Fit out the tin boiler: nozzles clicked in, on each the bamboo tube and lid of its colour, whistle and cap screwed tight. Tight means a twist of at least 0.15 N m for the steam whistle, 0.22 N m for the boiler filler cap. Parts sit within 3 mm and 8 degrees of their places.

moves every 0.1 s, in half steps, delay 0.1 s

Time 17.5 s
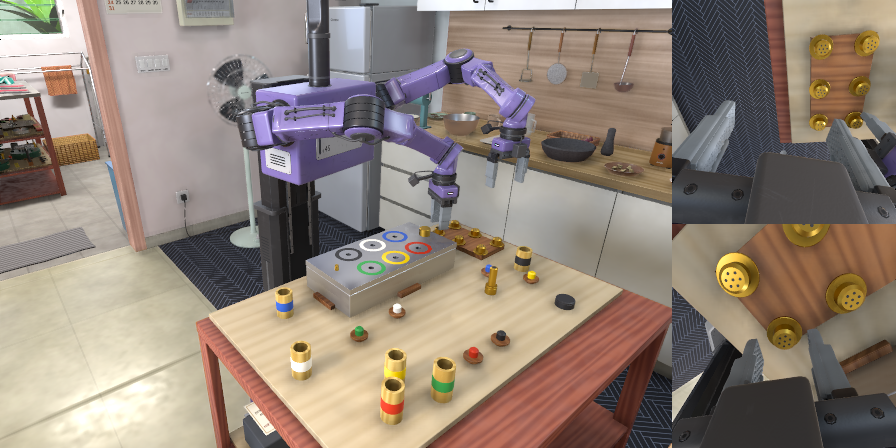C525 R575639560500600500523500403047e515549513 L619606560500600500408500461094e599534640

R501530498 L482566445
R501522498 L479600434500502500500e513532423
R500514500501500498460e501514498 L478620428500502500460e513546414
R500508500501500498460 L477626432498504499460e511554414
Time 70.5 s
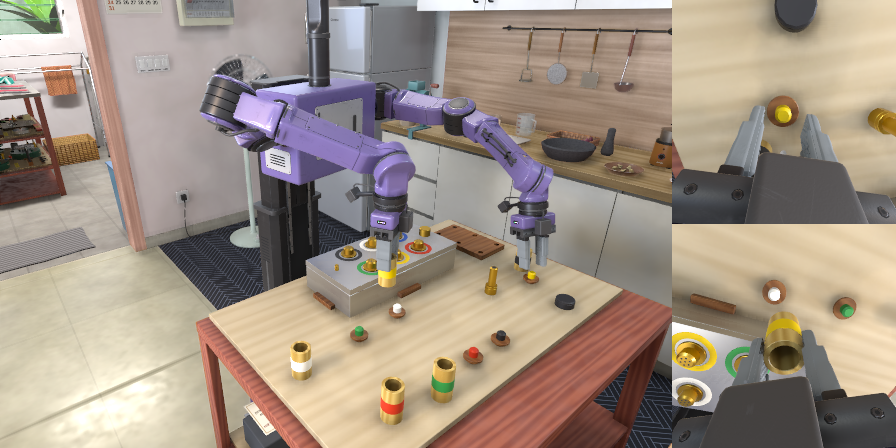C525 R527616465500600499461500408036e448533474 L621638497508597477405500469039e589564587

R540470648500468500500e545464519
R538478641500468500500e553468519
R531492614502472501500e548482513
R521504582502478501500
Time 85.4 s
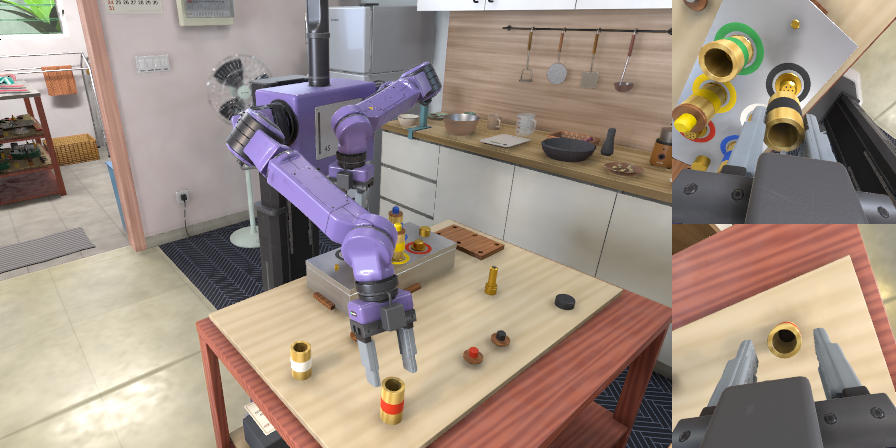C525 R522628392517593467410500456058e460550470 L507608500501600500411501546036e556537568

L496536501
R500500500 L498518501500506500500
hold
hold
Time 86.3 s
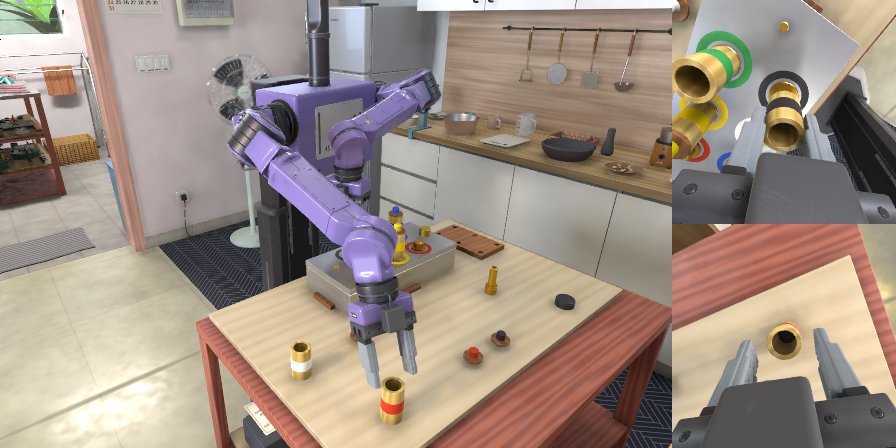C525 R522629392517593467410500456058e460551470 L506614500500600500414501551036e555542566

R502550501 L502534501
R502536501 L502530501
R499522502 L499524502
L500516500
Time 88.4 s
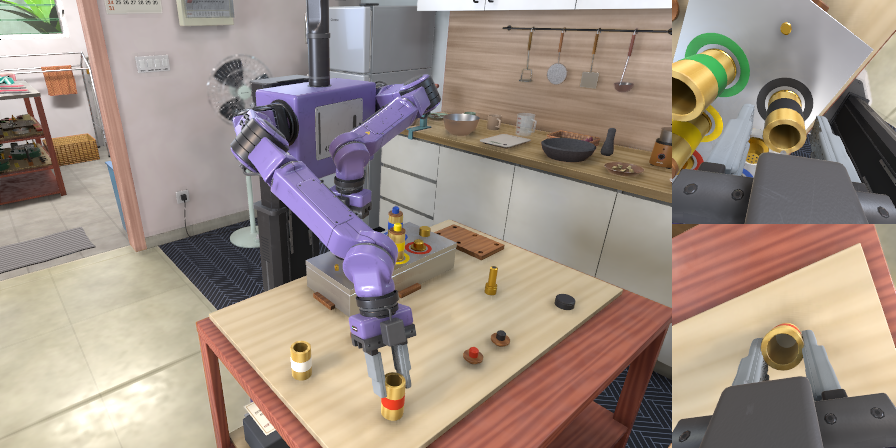C525 R522635393517593466410500456037e461552470 L506621500500600500414500551058e555545565

R532448631500476500500e443426511 L531434507495488503500e532466521
R535454644500472500500e448432515 L564424509493480502500e556456538
R538456649502472501500e456438517 L597426510493474504481
R539460652502470501500e466446518 L625436514491468504500
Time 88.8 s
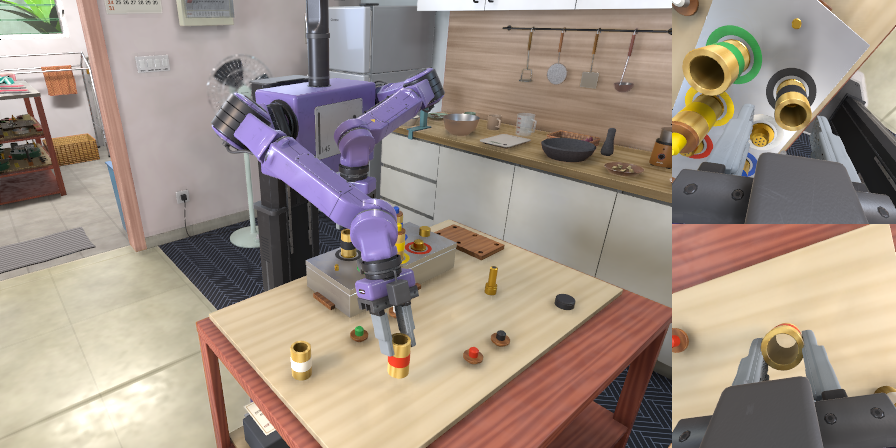C525 R527627411521592468415500447037e453541472 L510612500499600498412500547058e559540568

R539462654502470501500e474452518 L639448515491466504500
R539466654501470502500e483456518 L647460518491466504500
R536466655499470502500 L650466519491466504500
R537468653500470500500 L652474519491464504500
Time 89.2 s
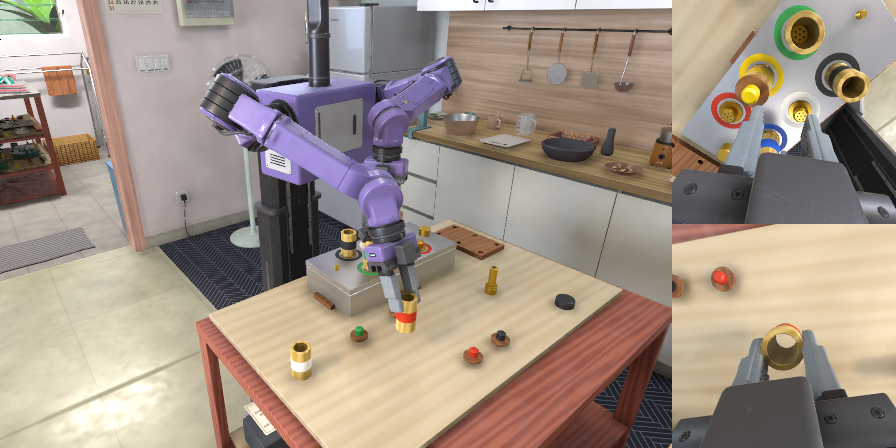C525 R533621434525593472425500434037e448532474 L530603502498600492405501531039e573534578

R537468653500470500500e507460521 L654478520491464502500e570492577
R538470656502470501500e513464520 L655482518489464501500e563500573
R538470656502468501500e523464521 L655484518489466501500e557504572
R536472655502468501500e531464523 L657486518490466499500e550506568
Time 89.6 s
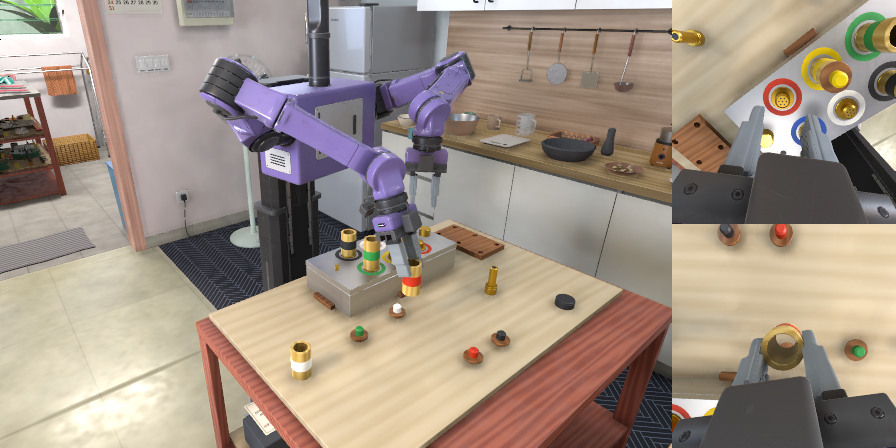C525 R539616458529592475436500423037e448526478 L554599505498599487401500513039e584532590

R538474656502470501500e539462525 L657488518490466499500e545508564
R538476656500470500500e546464527 L657490518490464499500e538510558
R537480653500470500500e554466529 L657490518490464499500e533512553
R534486646500470500500e556470530 L657492518490464497500e528514547
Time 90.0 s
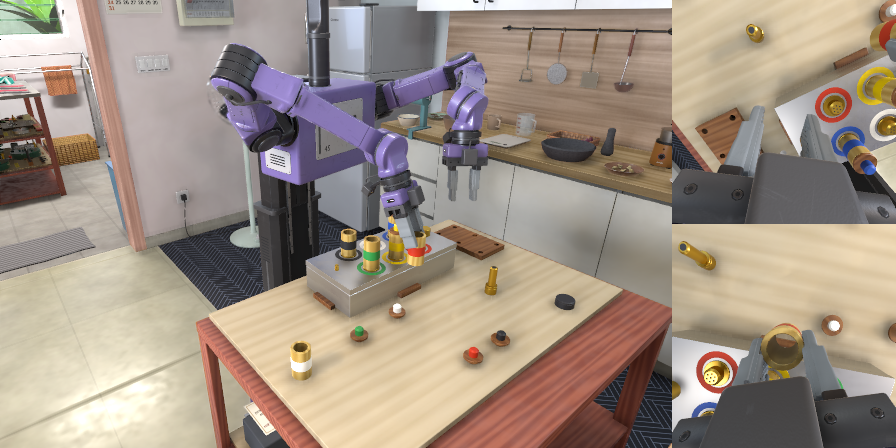C525 R544611482532593481449500414037e454520481 L578597508501598481400500494039e592534601

R531492635502470501500e557476528 L657492518490464497500e524516542
R525502606502474501500e549488520 L657494518488464497500e521516535
R517510575502478501500 L657494518488466497500e517518528
R509510542 L659494519489466495500e515520523
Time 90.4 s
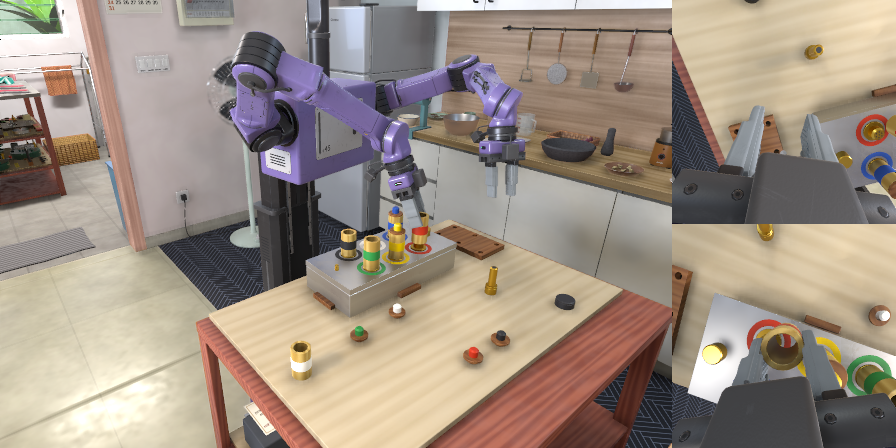C525 R550610503535593486463500407037e463516486 L602596511506597476403500475039e596536607

L659496519491464495500
L656498520491464493500
L654502520491464493500
L640506518489466493500
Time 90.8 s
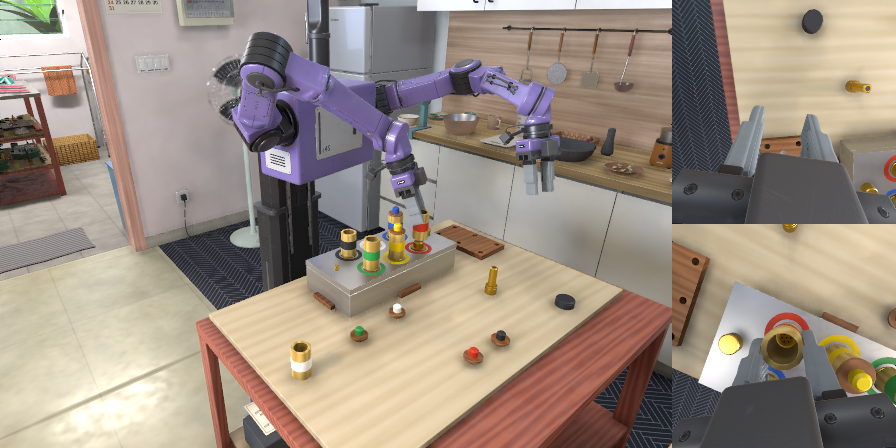C525 R551611508535593488469500405037e465516487 L627595513512595473409500458039e598539609

L622510515489466493500
L590514510491470493500
L561514506493476494500
L532512503
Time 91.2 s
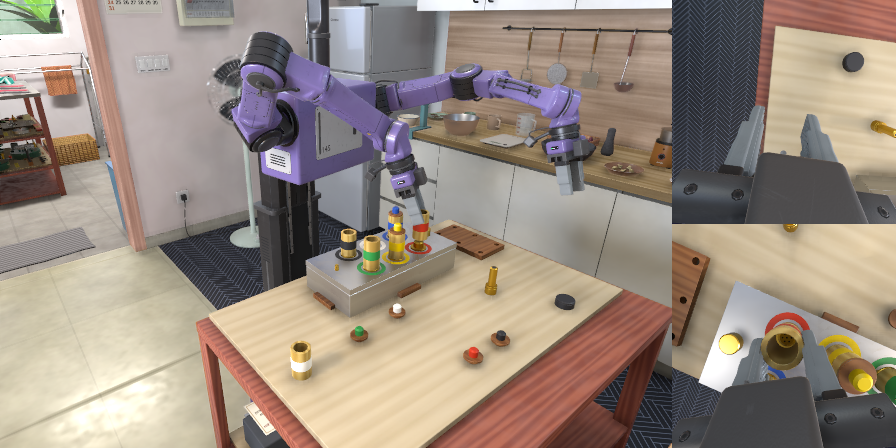C525 R551611508535593489469500405037e465516487 L647597516520594471419500442039e598542607

L514506502499492498500e502510499
hold
L500500500
hold
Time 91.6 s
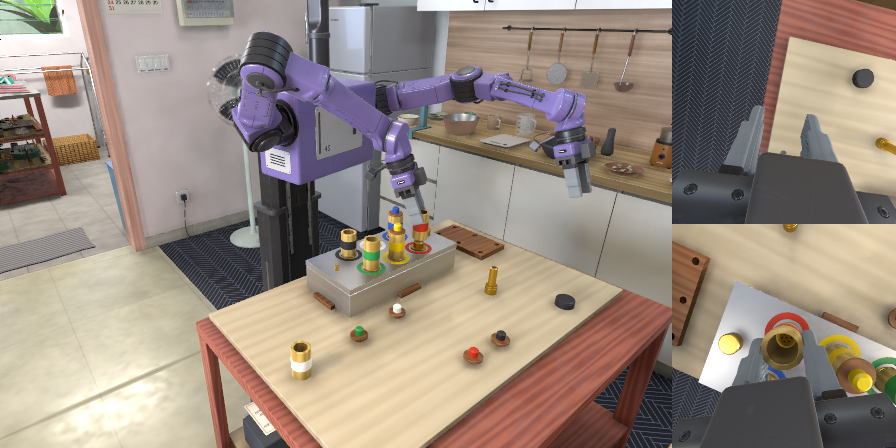C525 R551611508535593489469500405037e465516487 L651598517524593471423500437039e598544606

hold
R498510501
R497520503
R497530503
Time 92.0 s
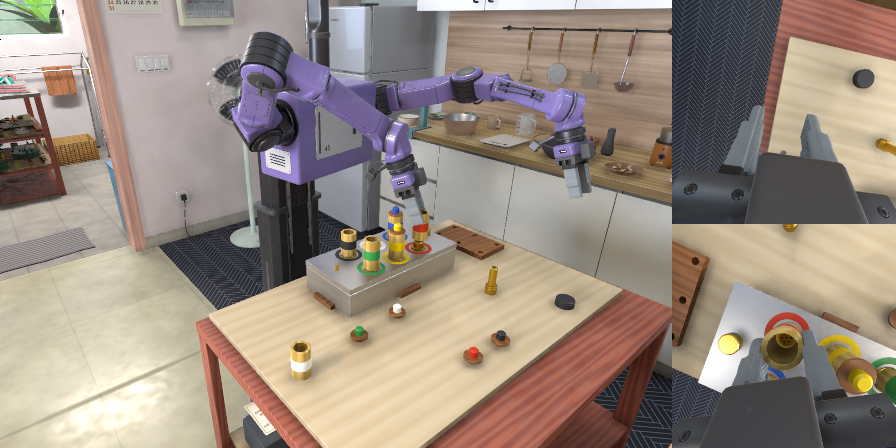C525 R551612508535593489469500405037e465516487 L651598517524593471423500437039e598544606

R498534501
R500530500
R500526500
hold
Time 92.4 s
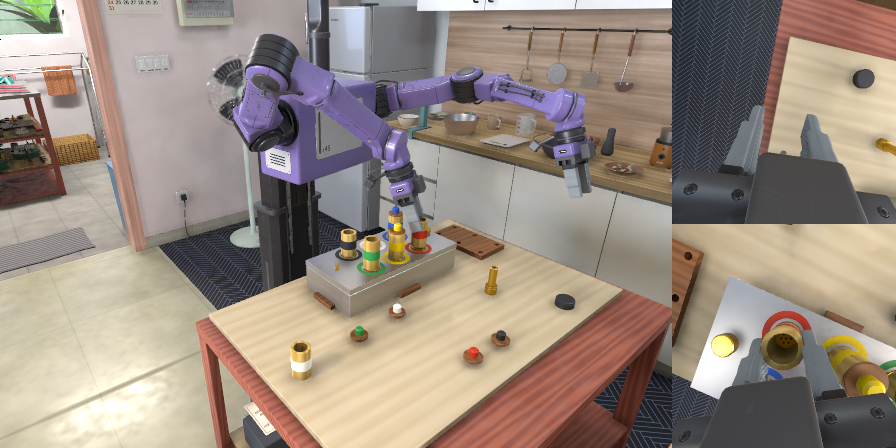C525 R550616508535593489469500405037e468517487 L651598517524593471423500437039e598544606

hold
hold
hold
R498504499500500500500
hold
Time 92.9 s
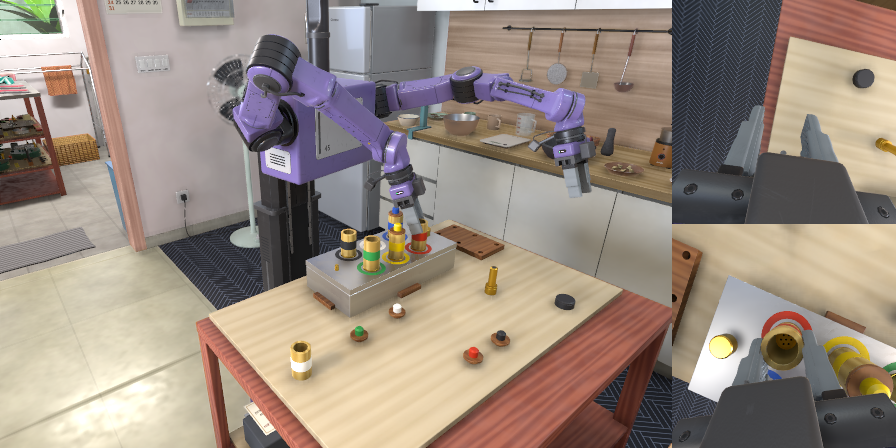C525 R550617508536593488469500405037e469517487 L651598517524593471423500437039e598544606

hold
hold
R500502500500500500522
R500500500
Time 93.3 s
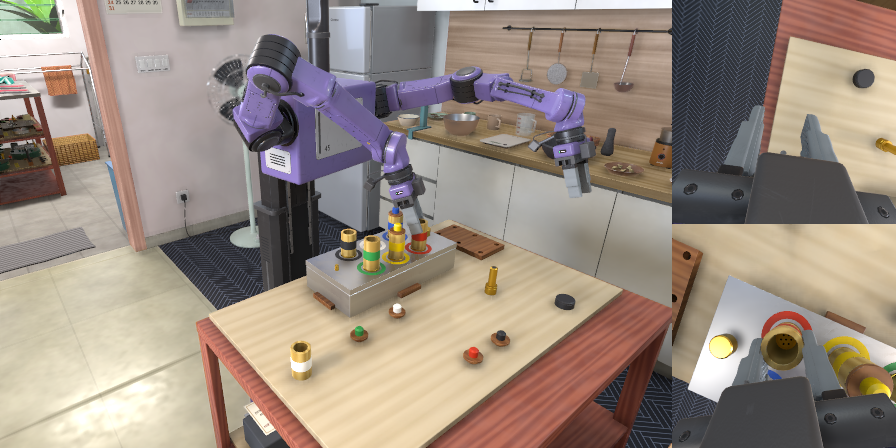C525 R550617508536593488469500405037e469517487 L651598517524593471423500437039e598544606

R500486500
R501464496
R503436482499502502500e461488498
R507418458501506502500e452492495
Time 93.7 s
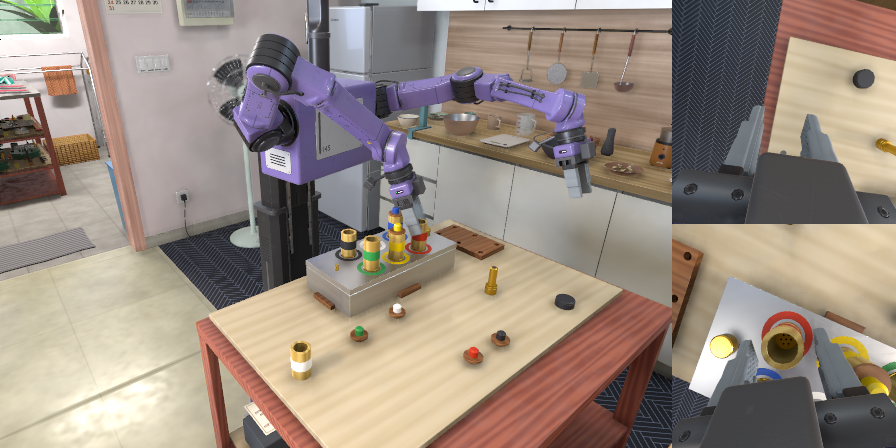C525 R550616508536593488469500405059e468516487 L651598516524593471423500437039e598544606

R513434423501512502500e456506486
R518466389503518505481e473520478
R523506365503520505500e495536472
R525534356502522507500e510546470
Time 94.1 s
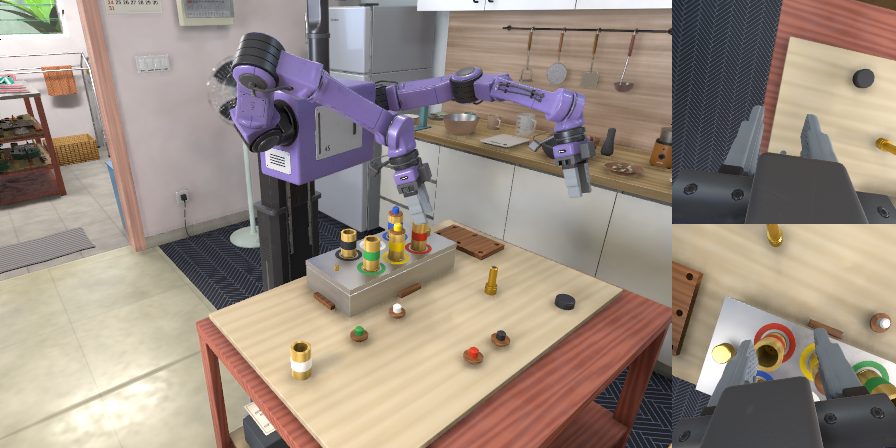C525 R552606499534593487464500407052e461517485 L651598517524593471423500437039e598544606

R525550356503522505500e523554469
R523558355501522504500e528556473
R523560355501522504500e534560474
R523560355501522504500e539564478
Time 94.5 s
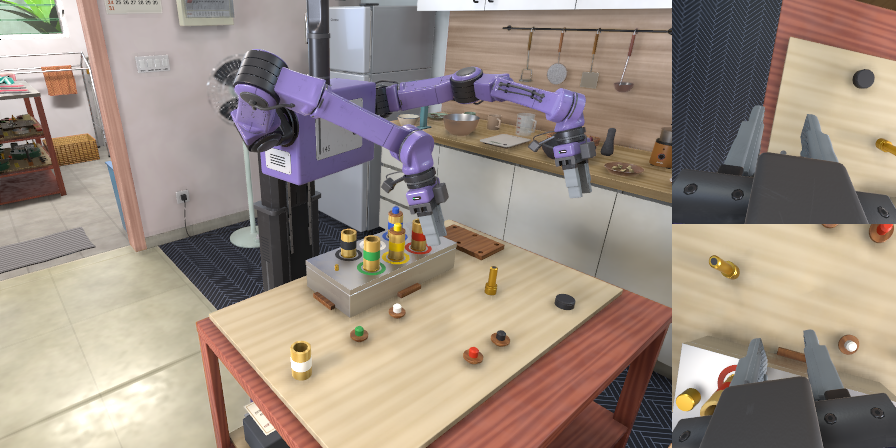C525 R556612477530594485453501412040e464524480 L651598517524593471423500437039e598544606

R523562355501522504500e547568482
R525564357501522504500e552574485
R524566359501522504500e559582489
R524566361501522504500
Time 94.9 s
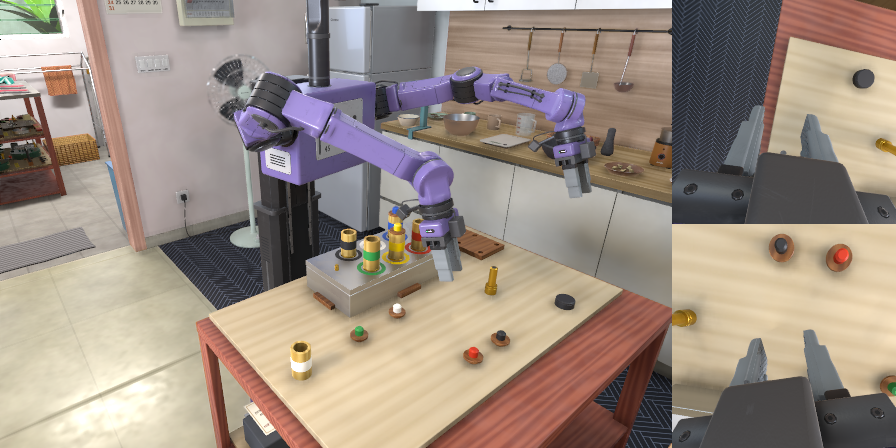C525 R560621455525595483443501418040e470535477 L651598517524593471423500437039e598544606

R522570367501522502500 L500500500
R521570377501522502500
R517564407501518502500
R511554437501514502500
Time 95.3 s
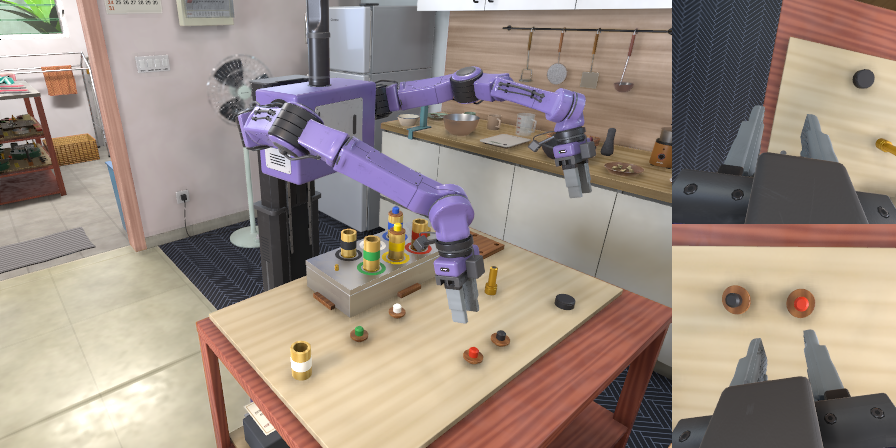C525 R563631434521596482434500425040e481549477 L651598516524593471423500437039e598544606

R507534469
R504518487500506500500
hold
hold
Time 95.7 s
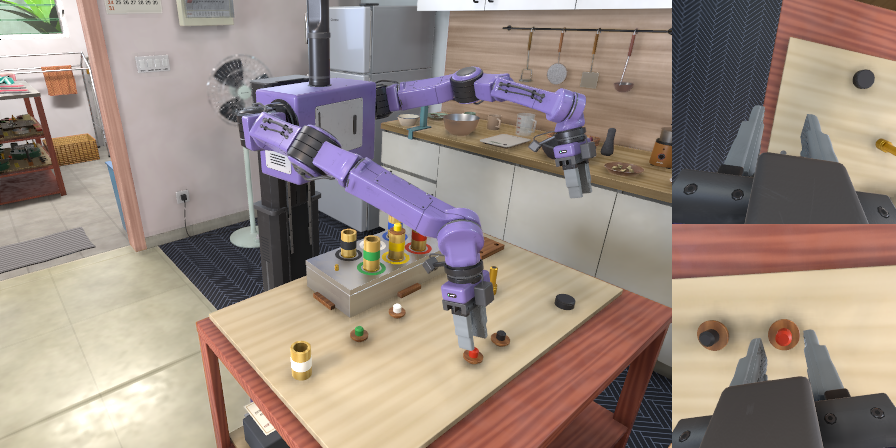C525 R565638426518597482430500429040e488559480 L651598516524593471423500437039e598544606

hold
hold
R502512501
R504524501
R502532501
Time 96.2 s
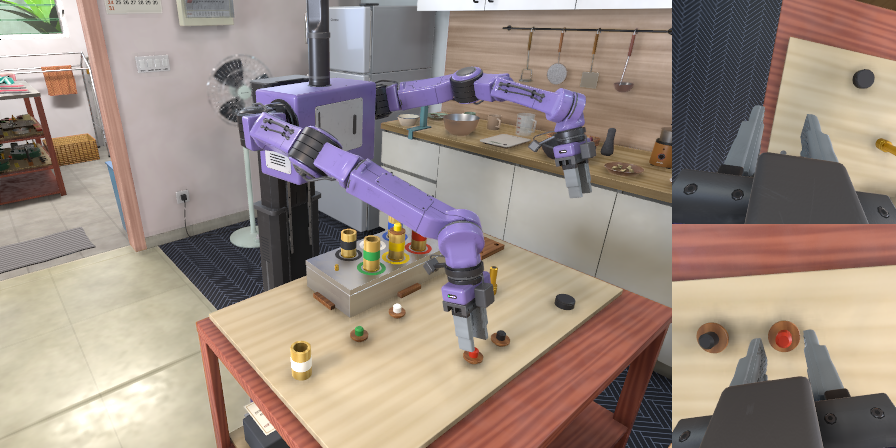C525 R565639425518597482429500430040e489560480 L651598516524593471423500437039e598544606

R502532501
R502522501
R500514500498500499500
R500506500
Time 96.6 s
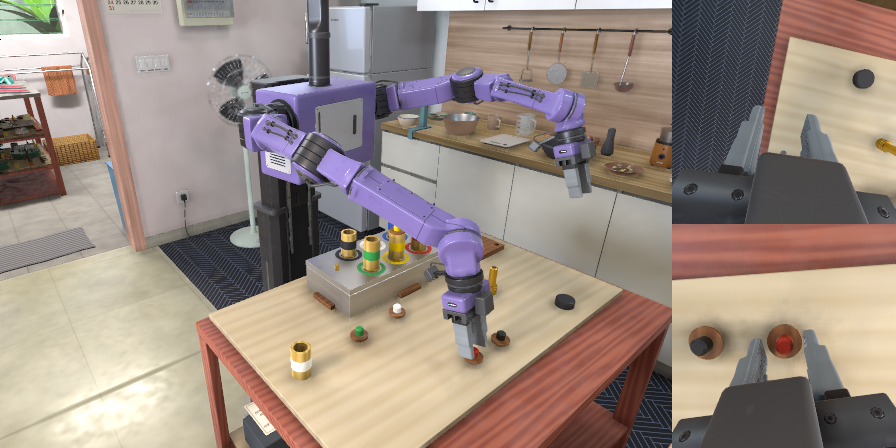C525 R565643426518597482429500429040e490564482 L651598516524593471423500437039e598544606

hold
hold
R500500500500500500461
hold
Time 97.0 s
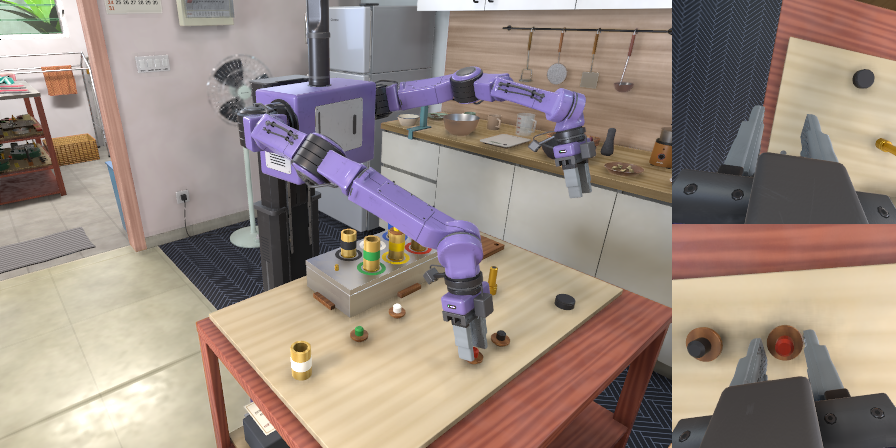C525 R565644426518596481429500429040e490564482 L651598516524593471423500437039e598544606

hold
hold
R500498500
R499488502
R498474506
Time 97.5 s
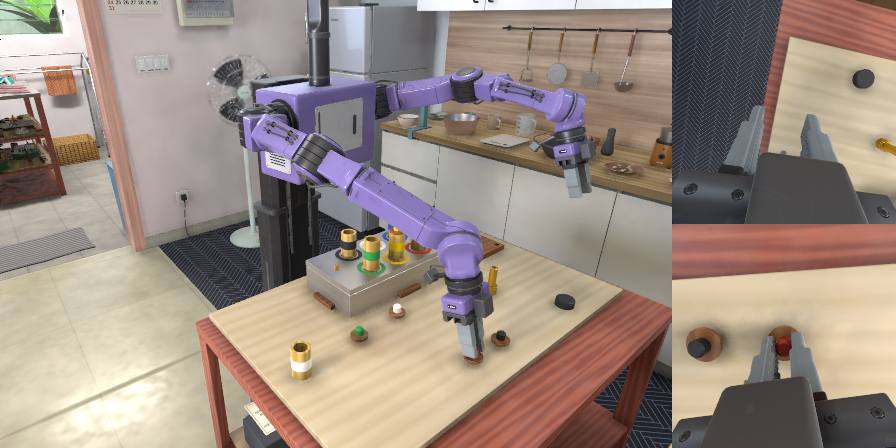C525 R565644426518597481429500429016e490564482 L651598516524593471423500437039e598544606

R496452524500496500500
R492432545500492500500e453424475
R485418577500488500500
R480414604502484501500
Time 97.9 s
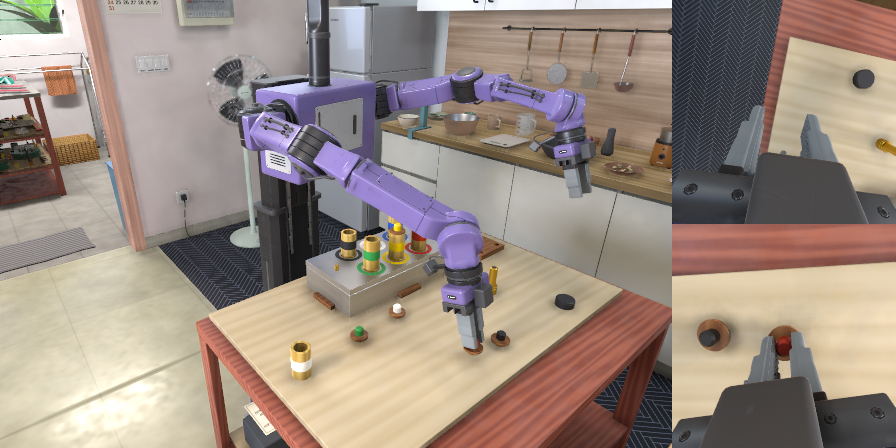C525 R565639428519596481430500428016e487557479 L651598516524593471423500437039e598544606

R476418624502480501500
R475422636502478501500
R473430642501478502500e442412507
R474434646501478502500e449424511
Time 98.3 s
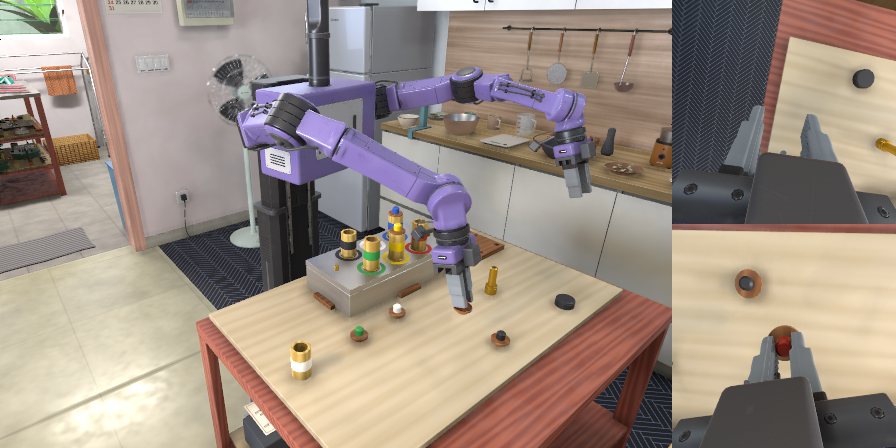C525 R562626445521596483437500422016e477541477 L651598516524593471423500437039e598544606

R472438646501478502500
R472440646502478501500
R472442646502478501500
R474444648502478501500e474442526
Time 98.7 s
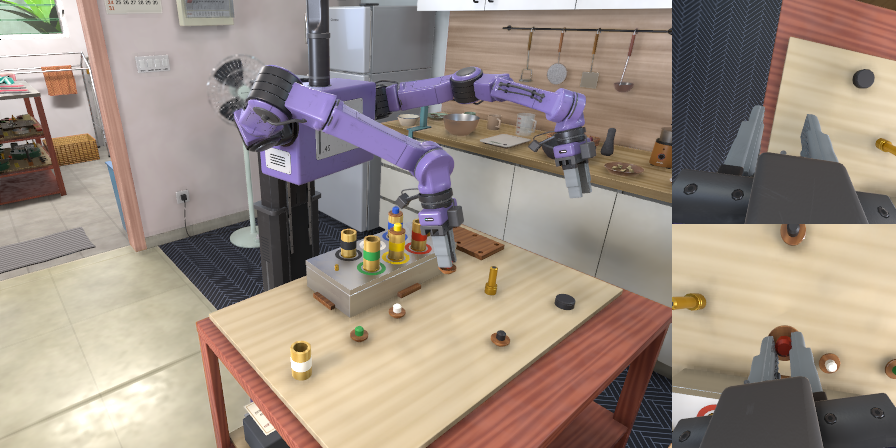C525 R558616467522596485446500416016e469529479 L651598516524593471423500437039e598544606

R473446650501478502500e480446528
R474450648499478502500e486450529
R474460640499476502500
R476472626500478500500
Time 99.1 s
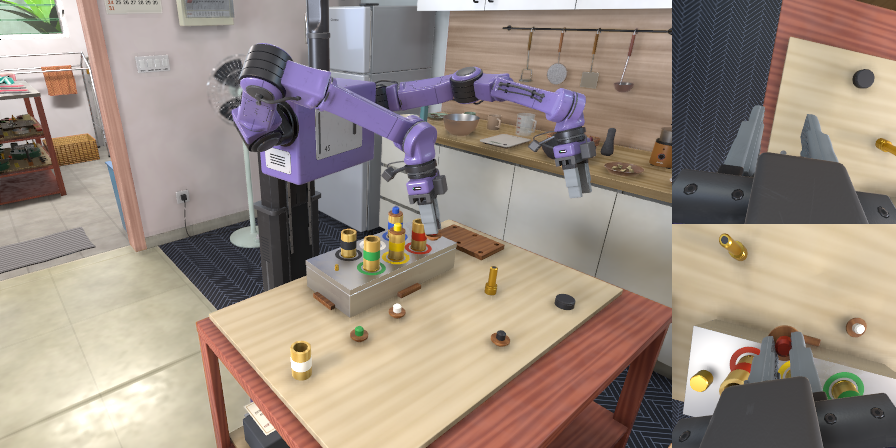C525 R554607490524596488457500410016e465520484 L651598516524593471423500437039e598544606

R482486597502480501500
R488500567502484501500
hold
R498506516
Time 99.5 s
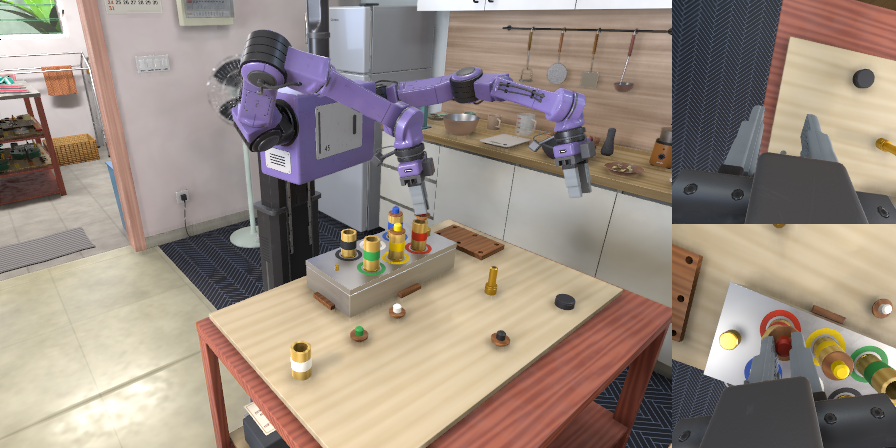C525 R551604506525596491467499406016e465515487 L651598517524593471423500437039e598544606

hold
hold
R499500502
hold
hold
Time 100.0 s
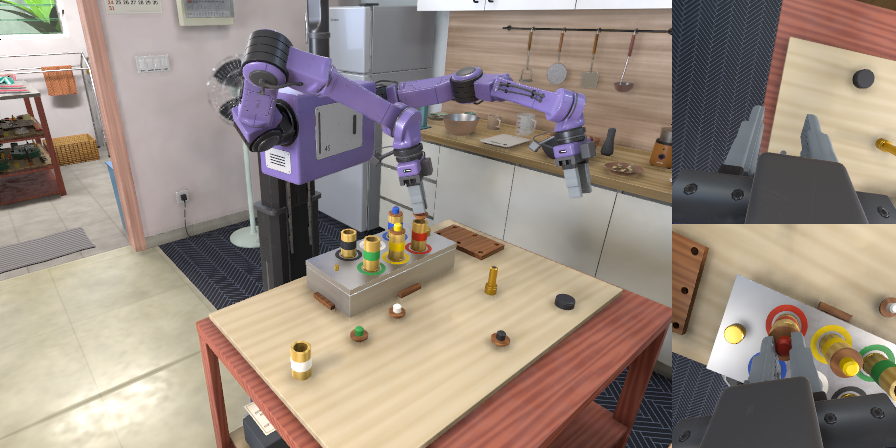C525 R551605508525597492469500405016e466515487 L651598517524593471423500437039e598544606

R500508500
R500516500
R499524502
R500524500
R500520500
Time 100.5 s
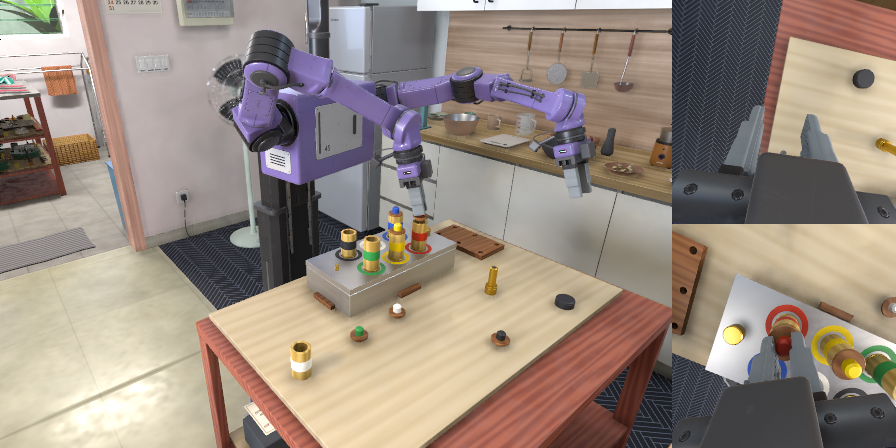C525 R551607508525597492469500405016e467515487 L651598517524593471423500437039e598544606

R500514500
R500508500
hold
hold
